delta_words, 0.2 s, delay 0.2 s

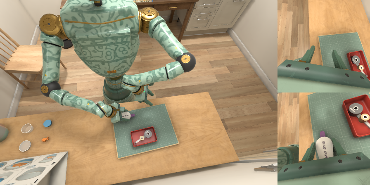R -60 836 291, 60 79 12, 22 -1 -98, 54. L 95 757 370, 62 78 -8, -13 0 -99, 58. Base. Camera 1727, 2 88 48, 100 -2 0

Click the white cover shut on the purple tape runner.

R down 6 close 10 L right 0 B500500500
